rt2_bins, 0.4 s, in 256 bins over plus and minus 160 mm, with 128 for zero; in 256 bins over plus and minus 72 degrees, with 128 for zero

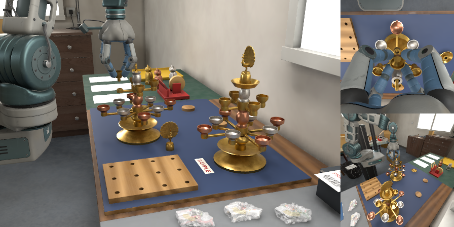R 388 165 242, 0 0 -100, 71 70 0, 28, tips 0 -23 157, 24 0 158, 0 24 157, -23 0 158. Base. Camera 270 -872 460, 25 91 -33, 96 -27 0

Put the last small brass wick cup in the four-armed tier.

0 128 127 118 128 128 128 234 128 128 128 128 128 128 128 128 128 128 128 128 128 128 128
